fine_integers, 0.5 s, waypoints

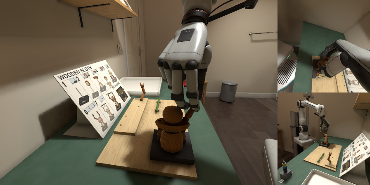R 391 104 204, -9 -16 -98, 12 98 -17, 31, tips 22 39 176, 35 92 178, 8 92 177, -14 58 84, -31 57 76. Camera 315 462 360, 55 -75 -35, -82 -57 -6
39121,10420,20401,-1883,-30486,2501,3146,2152,3896,17615,3530,9191,17755,825,9154,17682,-1410,5754,8413,-3134,5736,7602

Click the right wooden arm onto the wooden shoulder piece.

39524,10213,25094,-1884,-30471,2617,4890,2147,3161,17683,3394,10166,17852,878,10152,17791,-1431,5793,9084,-3008,5631,8216
